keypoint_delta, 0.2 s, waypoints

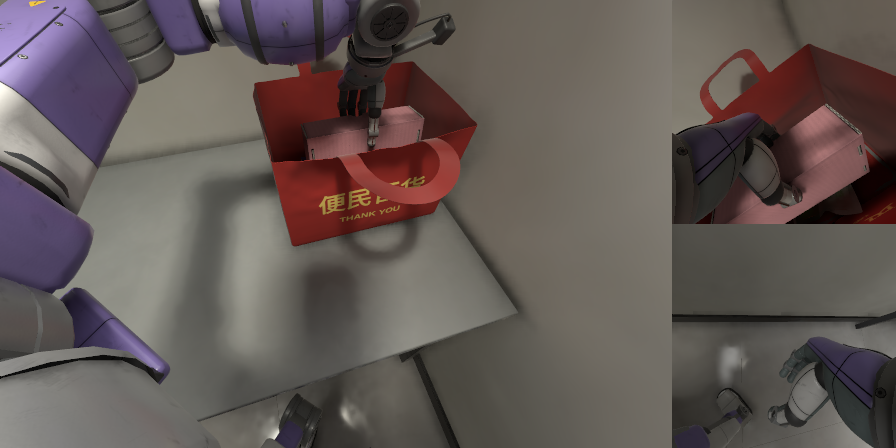R 221 818 -293, -56 80 22, 74 61 -30, 45, tips 15 17 124, 21 77 125, 4 77 125, -13 77 122. L 55 302 433, 5 97 -22, 24 -23 -94, 56, tips 15 -10 124, 21 -82 125, 4 -82 126, -13 -82 121. Base. Head 32 54. Camera 1255, 0 81 58, 100 0 0

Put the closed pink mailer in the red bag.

R500500500503503499497497501t500500500m500500500r500500500 L500514499496503514504497486t500469494i500517498m500509498r499505499 B500500500
